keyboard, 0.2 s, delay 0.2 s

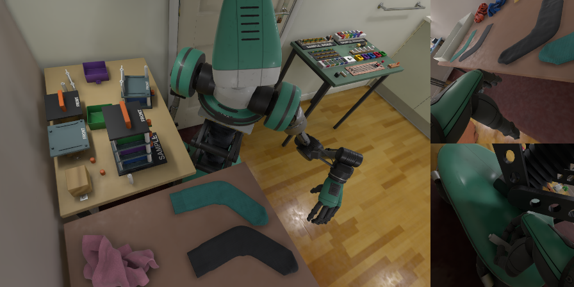R 10 1338 871, 2 100 0, 96 -2 -28, 3, tips 18 33 106, 19 58 108, 6 44 67, -10 41 60, -21 40 54. L 503 734 300, 0 100 -1, 32 1 95, 96, tips 15 12 123, 21 -106 124, 4 -106 126, -13 -107 122, -28 -104 102. Base. Camera 1599, 15 80 58, 98 -18 0

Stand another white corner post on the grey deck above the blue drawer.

R> r3 x3
